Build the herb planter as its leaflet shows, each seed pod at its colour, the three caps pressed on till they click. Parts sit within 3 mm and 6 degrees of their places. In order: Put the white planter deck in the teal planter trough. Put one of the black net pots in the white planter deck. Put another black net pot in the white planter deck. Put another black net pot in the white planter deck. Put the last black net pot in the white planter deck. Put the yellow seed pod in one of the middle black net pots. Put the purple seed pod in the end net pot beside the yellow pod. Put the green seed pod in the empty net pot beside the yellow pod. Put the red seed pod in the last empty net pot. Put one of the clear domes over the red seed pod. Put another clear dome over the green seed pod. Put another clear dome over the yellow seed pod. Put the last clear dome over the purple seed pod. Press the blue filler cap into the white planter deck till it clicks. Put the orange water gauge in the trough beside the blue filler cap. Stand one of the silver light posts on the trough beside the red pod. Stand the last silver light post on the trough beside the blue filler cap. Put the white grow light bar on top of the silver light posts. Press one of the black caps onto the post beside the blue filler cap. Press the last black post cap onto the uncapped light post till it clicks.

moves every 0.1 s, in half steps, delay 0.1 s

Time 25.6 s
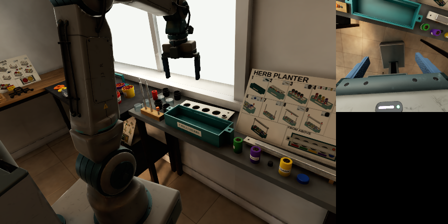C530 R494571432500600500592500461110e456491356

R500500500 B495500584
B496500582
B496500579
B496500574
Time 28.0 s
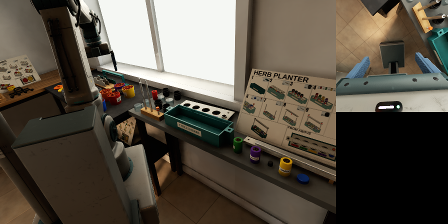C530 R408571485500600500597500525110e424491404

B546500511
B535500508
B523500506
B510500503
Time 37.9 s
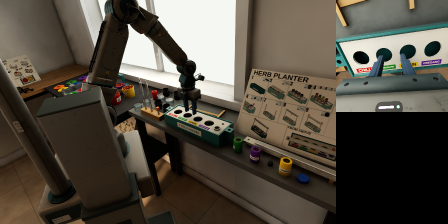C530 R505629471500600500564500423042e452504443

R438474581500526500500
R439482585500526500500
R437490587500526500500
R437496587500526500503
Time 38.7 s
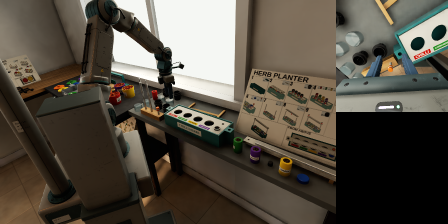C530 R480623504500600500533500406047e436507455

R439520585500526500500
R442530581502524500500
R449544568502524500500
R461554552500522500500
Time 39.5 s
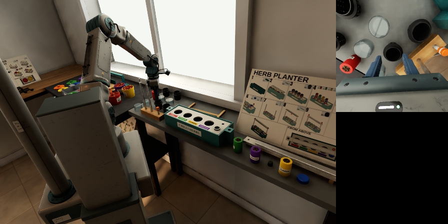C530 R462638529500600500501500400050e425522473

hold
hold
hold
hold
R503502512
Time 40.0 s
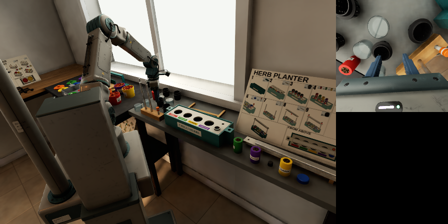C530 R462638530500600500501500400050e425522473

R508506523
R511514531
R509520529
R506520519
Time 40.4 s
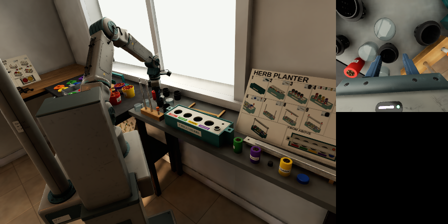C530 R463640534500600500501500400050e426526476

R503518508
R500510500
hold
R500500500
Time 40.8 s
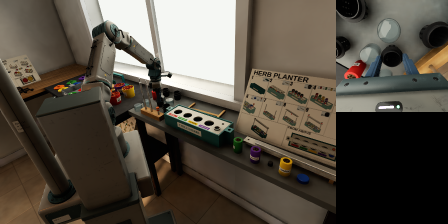C530 R464643536500600500501500400050e427529478

R502500500500500500484
hold
R500500500
hold
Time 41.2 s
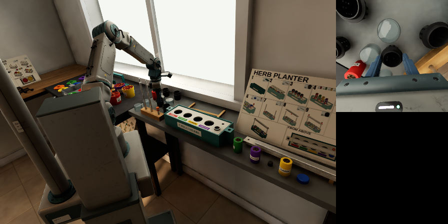C530 R464643536500600500501500400050e427529478

hold
hold
hold
hold
R500484500
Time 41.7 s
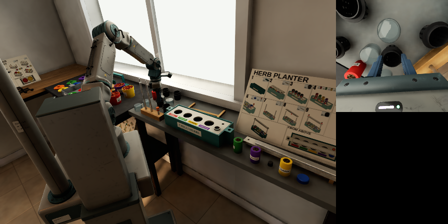C530 R464643536500600500501500400043e427529478

R500464500
R500438498
R500420496
R506414485
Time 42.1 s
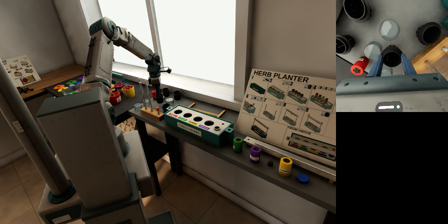C530 R464632536500600500501500400043e426523474

R517420468
R530444443
R542470419
R549488408
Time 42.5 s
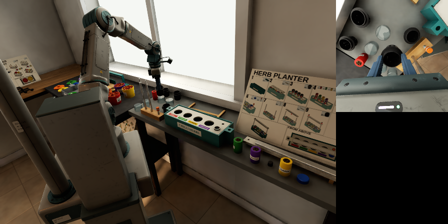C530 R470619525500600500501500400043e427513464

R548494406
R549498408
R549500408
R549504408
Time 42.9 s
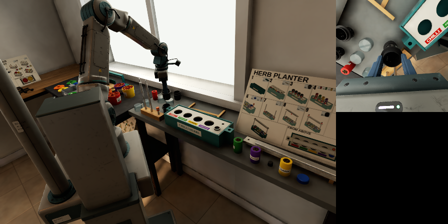C530 R479619508500600500501500400043e431507456

R549506408
R543512415
R538518426
R525522451
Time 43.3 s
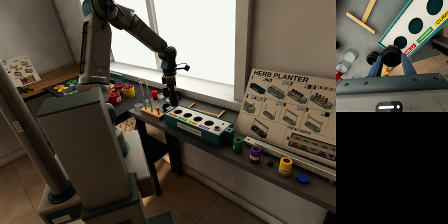C530 R489621487500600500501500400043e437503448

R513522474
R503516492
hold
R500500500
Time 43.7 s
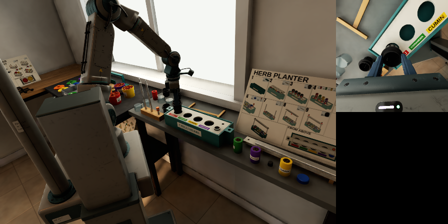C530 R491625484500600500501500400043e439504448

hold
R500500500
R500508500
R500518498
R500522498
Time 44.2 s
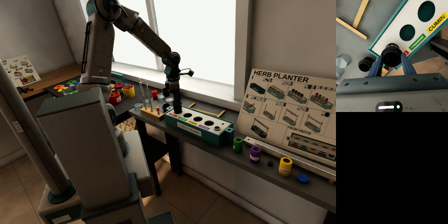C530 R491626484500600500501500400043e440504449

R500524498
R500532500
R500540500
R500538500
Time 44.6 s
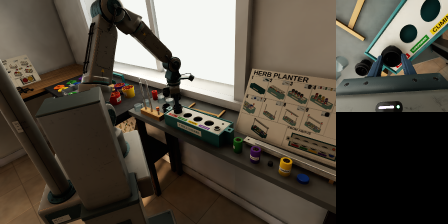C530 R491632483500600500501500400043e442506452

R500528500
R500514500
hold
hold
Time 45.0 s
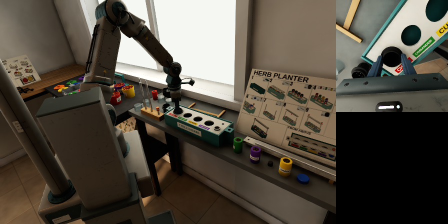C530 R491637483500600500501500400043e444509455

R500502500500500500511
hold
hold
hold
R500490500
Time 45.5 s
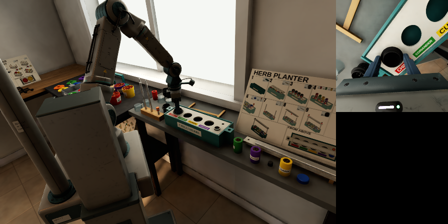C530 R491637484500600500501500400054e444509455

R500476500
R493462511500506500500
R481452532502516500500
R468456556500522500500
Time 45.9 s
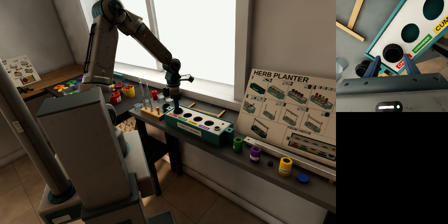C530 R490631485500600500498500400054e442507453

R456472575500524500500
R451492584500526500500
R451508586500528500500
R458528577500526500500
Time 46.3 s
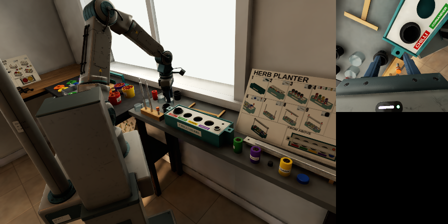C530 R481627501500600500479500402054e433508456

R466548560500524500500
R478554537500518500500
R490544517502512500500
R498526504
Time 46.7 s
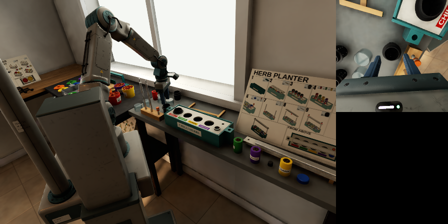C530 R474637512501600500463500407054e428517468

R502512498
hold
hold
hold
R500512500
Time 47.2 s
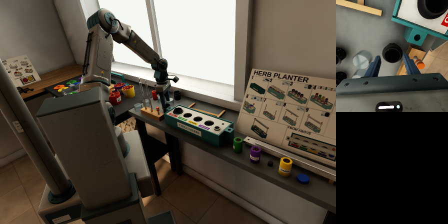C530 R475638512500600500463501407054e429517468

R500522498498500500500
R500524498
R500518500
R500512500
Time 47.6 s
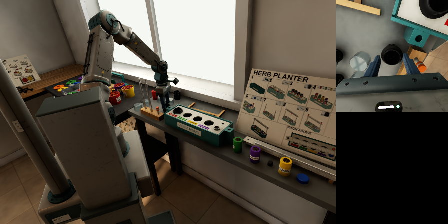C530 R474642512500600499463500407054e430520470

R502504500
hold
R500498498500500500480
hold
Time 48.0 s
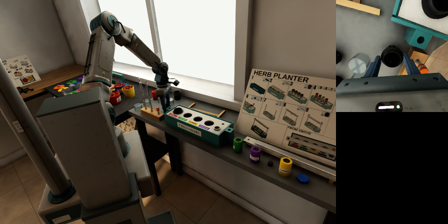C530 R475643512500600500463500407054e430520471

R500500500
hold
R500498500
R500484500
R500466500
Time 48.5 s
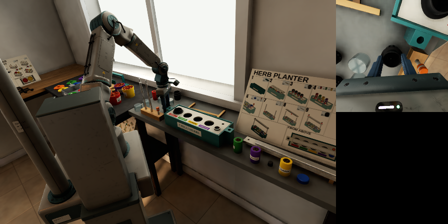C530 R475643512500600499463500407043e430520471

R503442494
R509424487
R519414472
R530416457
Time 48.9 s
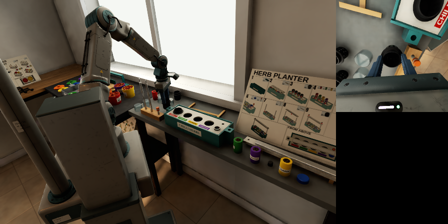C530 R475632510500600500463500407043e428514465

R542432441
R551452428
R556474420
R559490415500500500500
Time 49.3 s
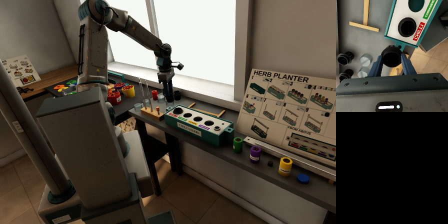C530 R484618499500600500463500407043e430505453

R560502417
R558510417
R553520426
R546530437
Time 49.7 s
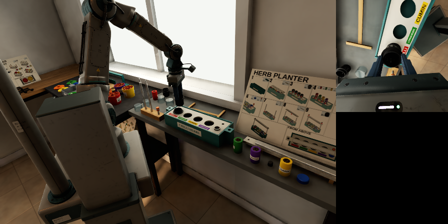C530 R497618479500600500463500407043e439502447

R528534461
R512532483
R502520496
hold
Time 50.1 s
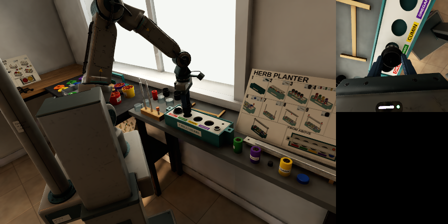C530 R503624472500600500463500407043e444505448

hold
R500498500
R500500500
R500508500
R500516500
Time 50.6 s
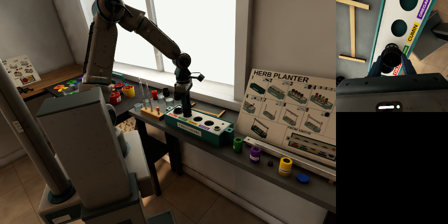C530 R503625472500600500463500407043e444505449

R500522500
R500524500
R500532500
R502540500
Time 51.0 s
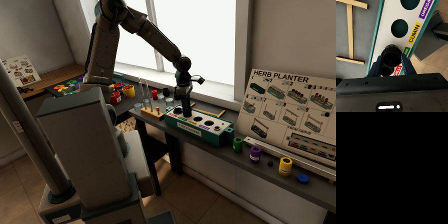C530 R503630472500600500463500407043e446507451

R500538500
R500528500
R500514498
R500504500
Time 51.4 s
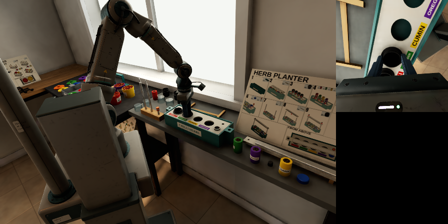C530 R503636472500600500463500407043e449510454

hold
hold
R500500500500502500511
hold
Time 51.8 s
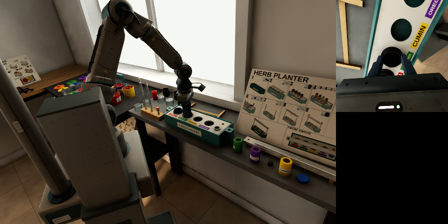C530 R503637472500600500462500407044e449510454

R500500500500500500500
hold
R500492502
R498476504500498500500
R492468523500492500500
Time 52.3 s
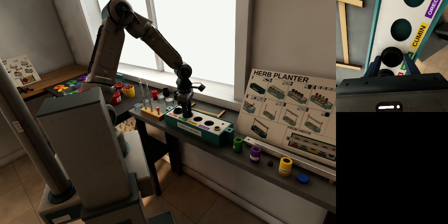C530 R503636472500600500462500407054e449510454

R482470556500486500500
R475480585500482500500
R468488600500478500500
R467494604500476500500
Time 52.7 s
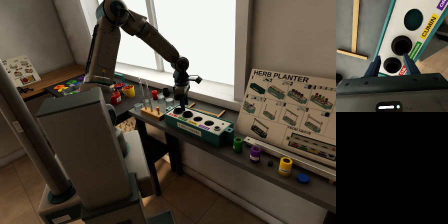C530 R500630482500600500471500404054e444509455

R467496606500476500500
R469500606500476500500
R469502606500476500500
R467502604502478500500
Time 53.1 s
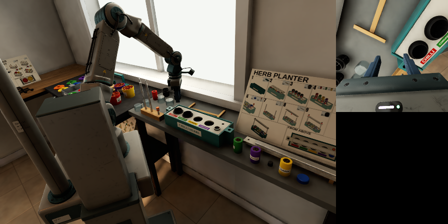C530 R492630507500600499490499400054e439516465

R467502604502478500500
R469502604500478500500
R469502606500478500500
R467504606502478500500
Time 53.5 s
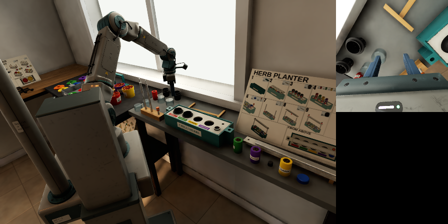C530 R485630530500600499507499400054e437526474

R467504604502476500500
R469506604502476500500
R469510604500476500500
R470516600500476500500
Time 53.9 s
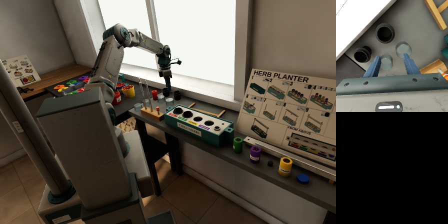C530 R478631552500600500524500403054e437540484

R472520593502478502500
R479524571502482502500
R490528541502488500500
R496524519
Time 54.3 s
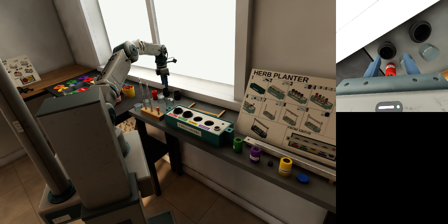C530 R473636569500600499538499407054e441559490

hold
hold
hold
hold
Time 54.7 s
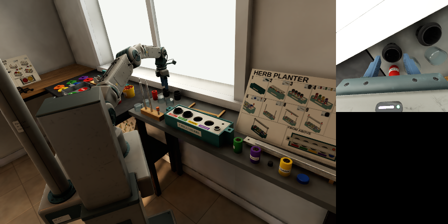C530 R473638571500600500539500408054e441561491

R500512500
R500524500
R500528500
R500520500
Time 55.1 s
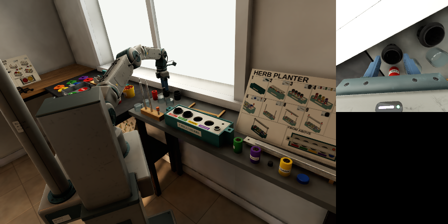C530 R473642571500600500539500408054e441563491

R502510500
hold
hold
R500498500500500500480
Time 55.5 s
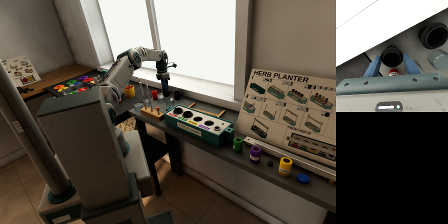C530 R473644571500600500539500408054e441563491

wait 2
R500500500
R500498500
R500484496
R499466488
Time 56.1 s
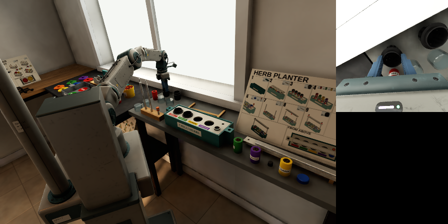C530 R473643571500600500539500408042e441562491

R501444472500504500500
R505432453500506500500
R511430434500506500500
R520438419498506500500
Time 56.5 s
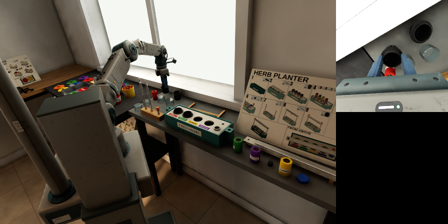C530 R474633565500600501537501407042e439550488

R527452411498506500500
R532462404498508500500
R536472402500508500500
R540480401500506500500
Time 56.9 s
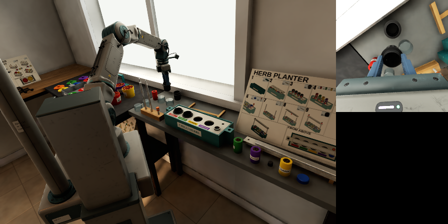C530 R480622544500600500532500405042e437525474

R540490401498506500500
R540494401498506500500
R542496401500506500500
R542498401500506500500
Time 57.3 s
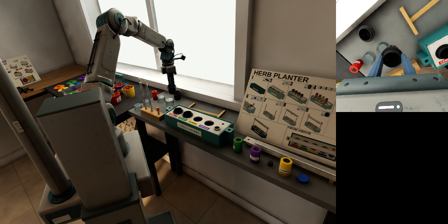C530 R487620526500600500528500404042e439517466

R542498401498506500500
R540498401498506500500
R542498401500506500500
R542500401500506500500
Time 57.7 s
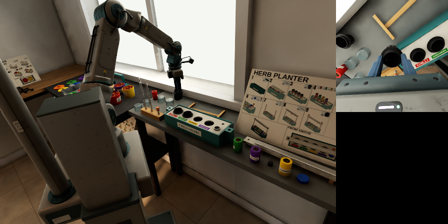C530 R496619505500600500524500403042e442510456

R542502401498506500500
R542502401498506500500
R542502401500508500500
R542506401500508500500
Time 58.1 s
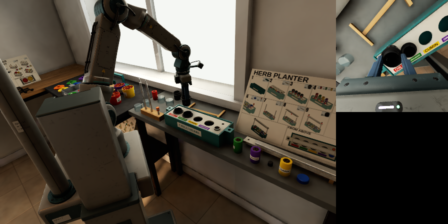C530 R506619481500600500519500402042e448504445

R539510407500506500500
R534516420500504500500
R522520445498504500500
R513522470
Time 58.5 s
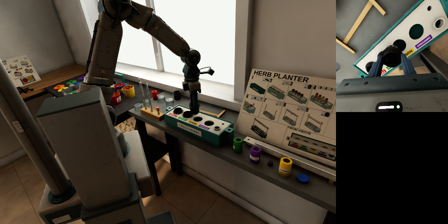C530 R513622463499600501515501401042e453504441

R505514489
R500506496500500498500
hold
hold
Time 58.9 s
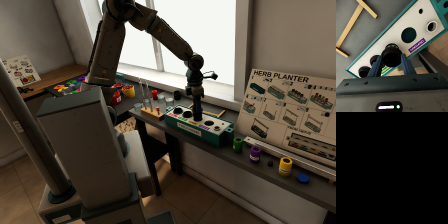C530 R514625460500600500514500401042e454504441

R500508502
R500516502
R500522500
R500524500
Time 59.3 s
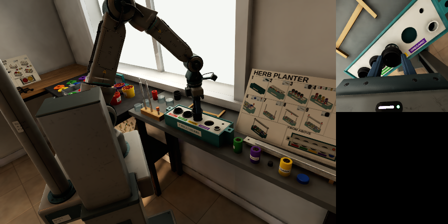C530 R514626460500600500514500401042e455505442

R500532500
R500540500
R500538500
R500528500
